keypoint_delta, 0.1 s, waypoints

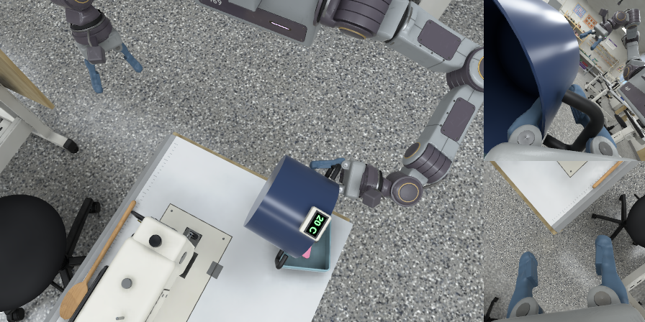R -251 647 423, 19 92 -34, -82 -5 -58, 72. L 144 729 251, -98 -6 19, 19 -43 88, 7. Camera 918, -1 94 35, 100 1 0

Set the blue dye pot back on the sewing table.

R500500500 L468452516501563496506555501
